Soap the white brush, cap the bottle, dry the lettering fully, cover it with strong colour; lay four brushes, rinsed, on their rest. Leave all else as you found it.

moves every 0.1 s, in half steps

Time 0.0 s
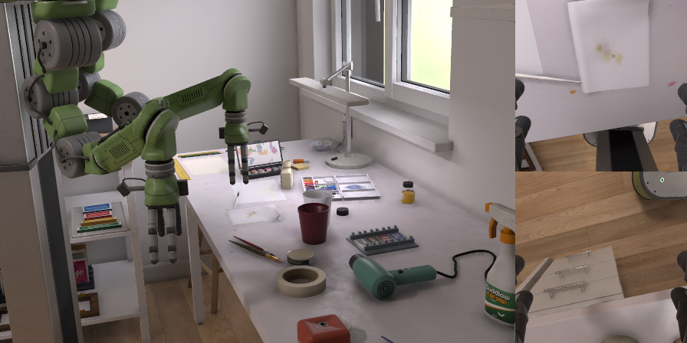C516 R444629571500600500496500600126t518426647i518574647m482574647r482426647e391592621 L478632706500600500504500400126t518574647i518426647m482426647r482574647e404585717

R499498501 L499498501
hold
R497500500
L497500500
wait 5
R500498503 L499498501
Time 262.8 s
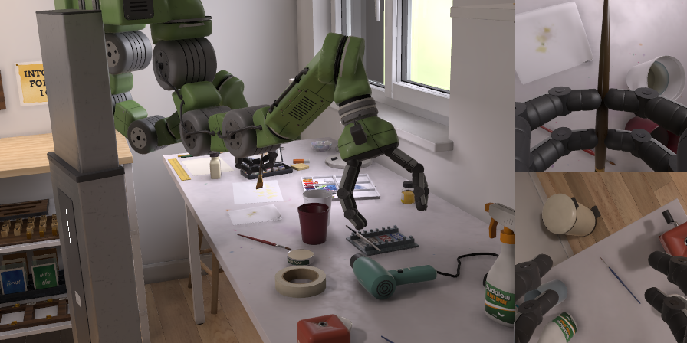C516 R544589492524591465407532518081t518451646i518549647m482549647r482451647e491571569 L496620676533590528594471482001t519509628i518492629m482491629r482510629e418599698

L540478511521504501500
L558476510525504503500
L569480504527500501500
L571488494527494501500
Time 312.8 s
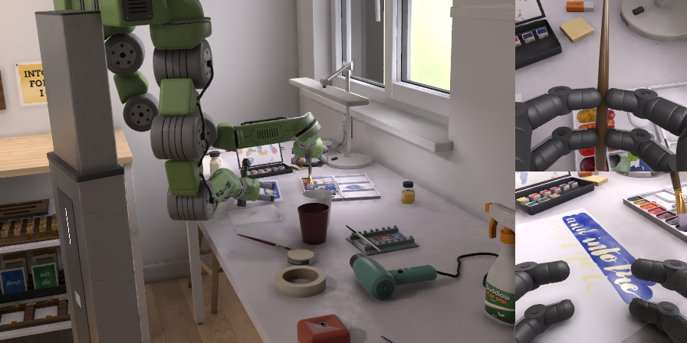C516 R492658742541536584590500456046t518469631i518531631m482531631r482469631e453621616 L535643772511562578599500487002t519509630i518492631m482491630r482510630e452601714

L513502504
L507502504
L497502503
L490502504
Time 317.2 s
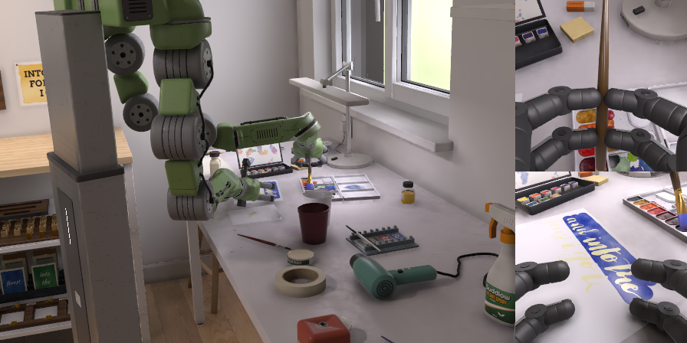C516 R492658742541536584590500456046t518469631i518531631m482531631r482469631e453621616 L534643772511562578599500487002t519509631i518492631m482491630r482510630e451601714

L511502503
Rr500485503 L510502504
L501502504
L493502504
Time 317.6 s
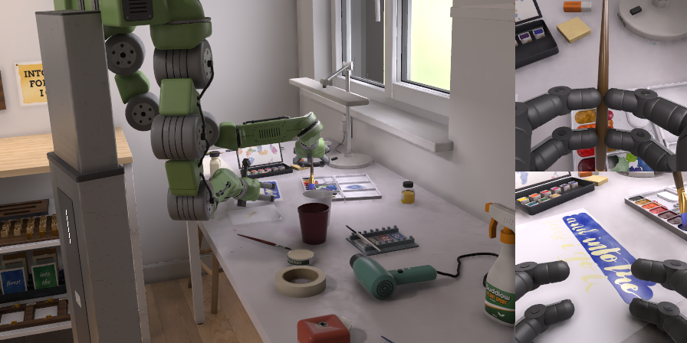C516 R492658742541536584590500456046t518469631i518531631m482531630r482469631e453621616 L536644772511562578599500487002t519509630i518492631m482491630r482510630e453600714

L489502503
L489502500
L497502500
Rm500507503 L506502503
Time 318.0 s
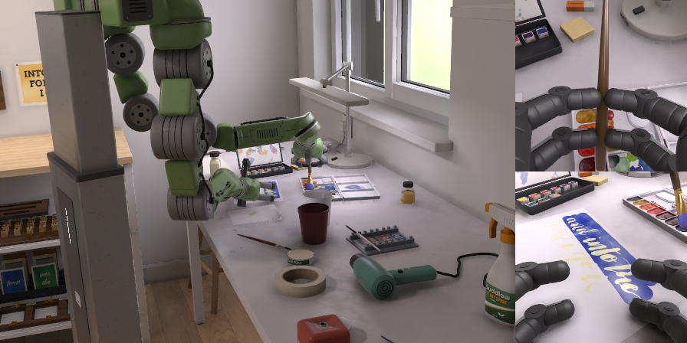C516 R492658742541536584590500456046t518469631i518531631m482531630r482469631e453621616 L534644772511562578599500487002t519509631i518492631m482491630r482510630e451601714

L506502503
L503502503
hold
hold
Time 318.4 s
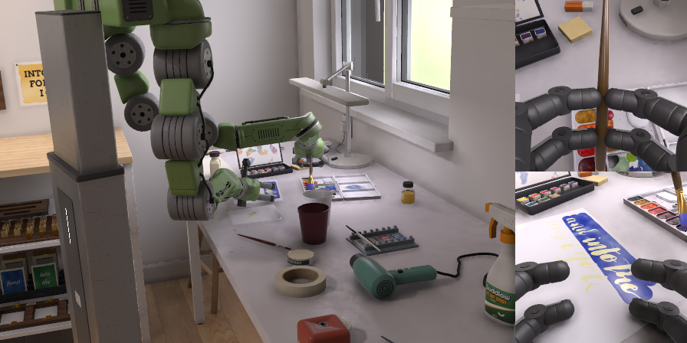C516 R492658742541536584590500456046t518469631i518531631m482531631r482469631e453621616 L535644772511562578599500487002t519509631i518492631m482491630r482510630e452601714

L500494503
Rm500508503 L499484501
L494474503500500497500
Re500506500 L487470504500502497500e482494499
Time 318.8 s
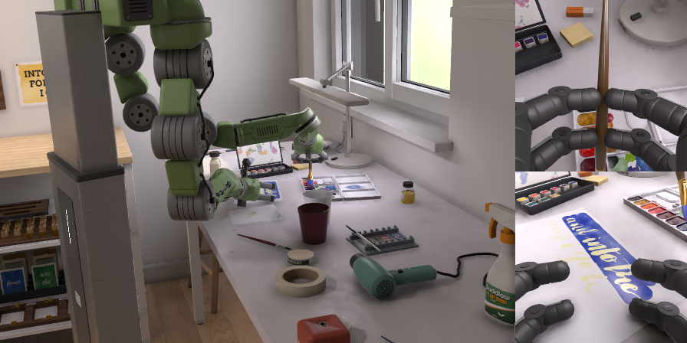C516 R492658742541536584590500456046t518469631i518531631m482531630r482469631e453621616 L534639772511562578599499486002t519509630i518492631m482491630r482510630e451601714

L477474506499502496500
Rr500486504 L470480504499504493500
L466486503497504492500
L463490500496502493500
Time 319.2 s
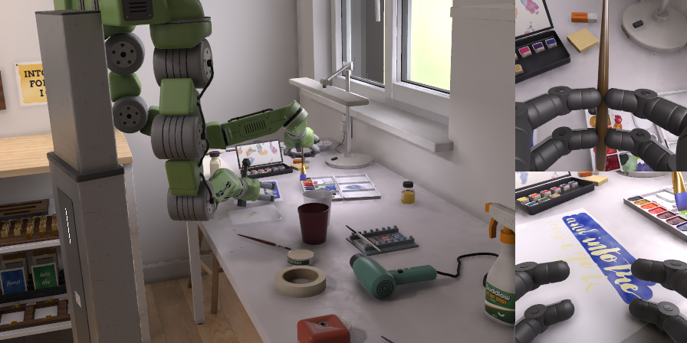C516 R492658742541536584590500456046t518469631i518531631m482531631r482469631e453621616 L528635772517562576598493483002t519509630i518492631m482491630r482510630e443602713

L459496493489500497500
L452502483483498503500
L443516477479500510500
L435530474476506516500
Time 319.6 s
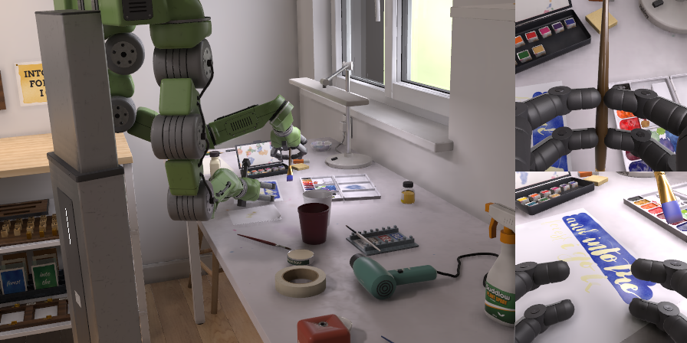C516 R492658742541536584590500456046t518469631i518531631m482531631r482469631e453621616 L517637767515572568598495483002t519509630i518492631m482491630r482510630e433604713

L431544479477514517500
L432552486480518517500t500481486m501529474
L448546493487516513500
L466532497493512507500
